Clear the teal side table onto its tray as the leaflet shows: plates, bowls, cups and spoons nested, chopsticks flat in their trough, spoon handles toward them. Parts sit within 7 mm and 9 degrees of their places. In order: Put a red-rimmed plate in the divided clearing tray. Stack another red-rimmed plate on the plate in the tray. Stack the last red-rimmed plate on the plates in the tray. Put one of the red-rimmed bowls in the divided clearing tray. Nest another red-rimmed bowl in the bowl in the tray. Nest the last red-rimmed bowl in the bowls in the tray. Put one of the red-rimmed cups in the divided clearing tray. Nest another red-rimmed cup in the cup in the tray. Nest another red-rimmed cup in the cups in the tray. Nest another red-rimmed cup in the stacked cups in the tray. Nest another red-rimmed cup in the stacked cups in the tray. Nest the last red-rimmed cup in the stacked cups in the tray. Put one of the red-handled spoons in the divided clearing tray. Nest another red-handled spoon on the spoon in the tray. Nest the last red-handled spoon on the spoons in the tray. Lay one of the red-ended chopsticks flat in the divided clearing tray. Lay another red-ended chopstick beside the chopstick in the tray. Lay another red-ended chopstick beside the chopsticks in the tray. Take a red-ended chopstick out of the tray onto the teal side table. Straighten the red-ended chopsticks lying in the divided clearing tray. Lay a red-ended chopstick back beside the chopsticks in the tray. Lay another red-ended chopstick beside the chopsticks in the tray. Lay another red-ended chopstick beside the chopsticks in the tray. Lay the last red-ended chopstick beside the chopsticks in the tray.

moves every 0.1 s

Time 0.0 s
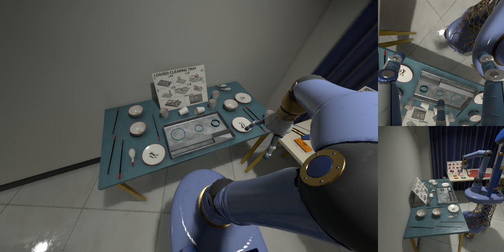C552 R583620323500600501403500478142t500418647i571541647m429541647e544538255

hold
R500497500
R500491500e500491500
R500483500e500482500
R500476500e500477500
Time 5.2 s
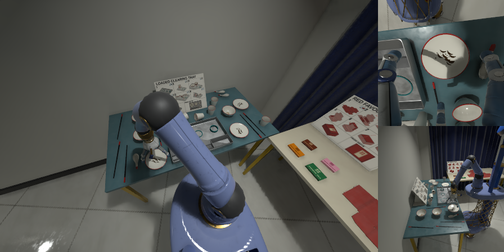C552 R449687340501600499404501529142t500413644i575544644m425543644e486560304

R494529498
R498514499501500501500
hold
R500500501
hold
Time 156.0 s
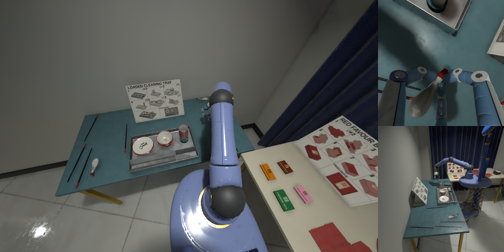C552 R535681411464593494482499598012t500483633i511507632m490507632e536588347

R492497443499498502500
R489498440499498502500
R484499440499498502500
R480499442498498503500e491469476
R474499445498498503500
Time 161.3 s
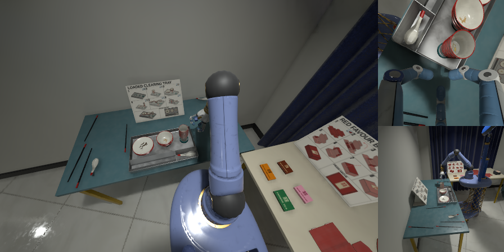C552 R515671385458591495477494597032t500476632i520512632m479512633e527561328

R494514561503501497500
R489523555504501497500
R488529547504501498500
R491529531
R495525516502501500500
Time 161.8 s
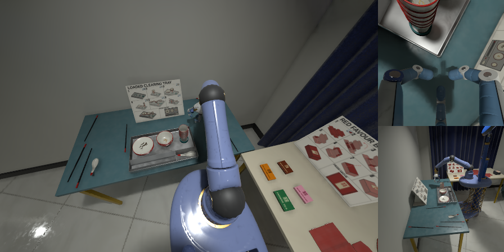C552 R511683411462593499478492597032t500476632i520512632m479512633e525582343

R498515506
R499506502
hold
hold
hold
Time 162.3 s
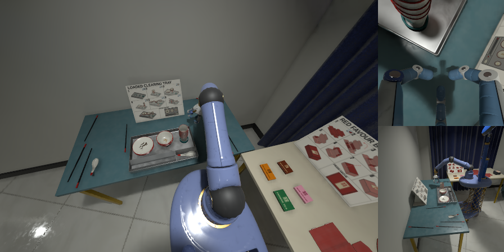C552 R511686413462593500479491597032t500476632i520512632m479512633e525585345

B502500500
B508499500
B514497500
B520496500
B525495500
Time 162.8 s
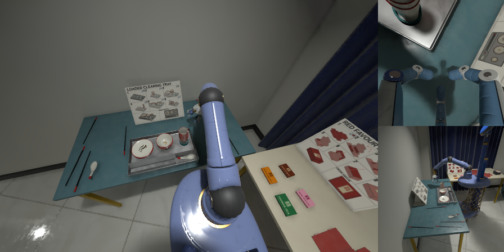C552 R510686413462593500479491597032t500476632i520512632m479512633e524585345

B529494500
B533493500
B537493500
B540492500
B542492500
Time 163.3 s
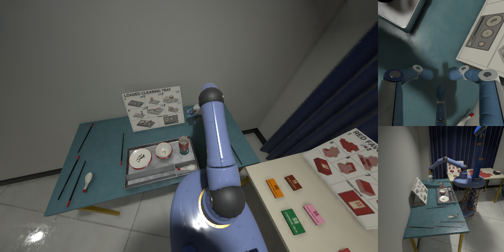C552 R511686413462593500479491597032t500476632i520512632m479512633e525585342

B543492500
B543492500
B542491500
B539492500
B537493500
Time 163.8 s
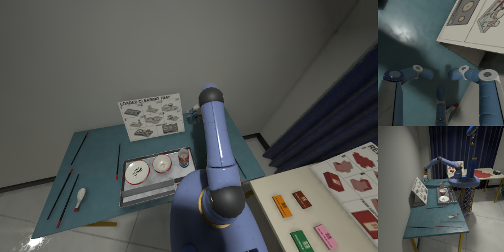C552 R510687413462593500479491597032t500476632i520512632m479512633e524585343

B534493500
B530494500
B525495499
B520496500
B514497500
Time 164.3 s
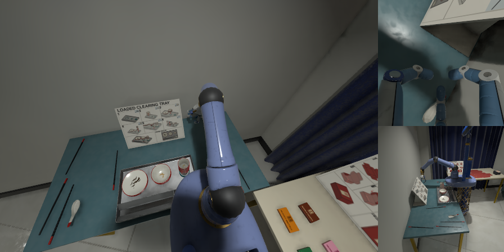C552 R511687413462593500479491597032t500476632i520512632m479512633e525585344

B508499500
hold
hold
hold
hold
hold
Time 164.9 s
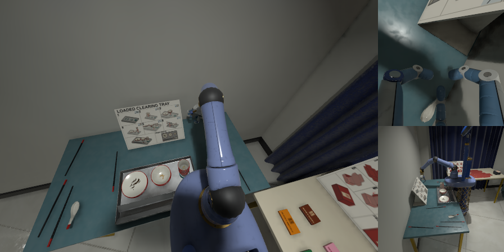C552 R511687413462593500479491597032t500476632i520512632m479512633e525585345

R506500506
R512500514
R520502524501501499500
R525504531502501498500
R528506533502501497500
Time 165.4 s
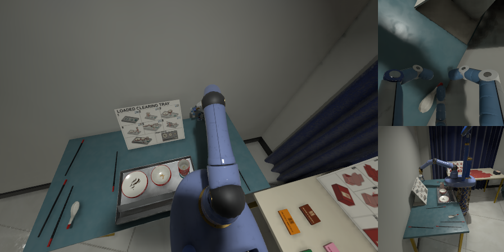C552 R518687422464593501479490597032t500476632i520512632m479512633e529594349

R527508532502501498500
R519510524502501499500
R512510516
R505507508
R502503503501500500500
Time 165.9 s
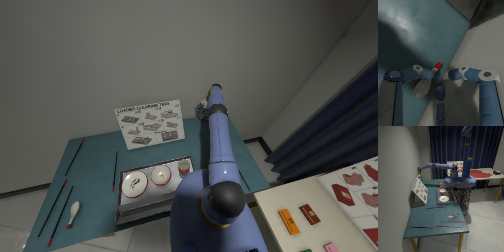C552 R527691433466594503480489597032t500476632i520512632m479512633e537613353

hold
hold
R499509500
R498520500
R498527500
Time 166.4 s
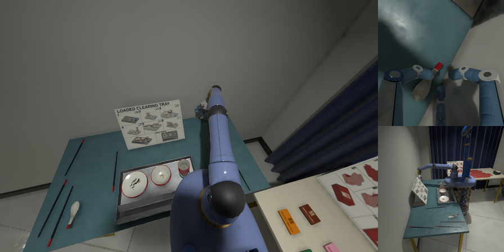C552 R527696433466594504480489597032t500476632i520512632m479512633e537616353

R499526500
R499522500
R499516500501500500500
R500508500
R500502500
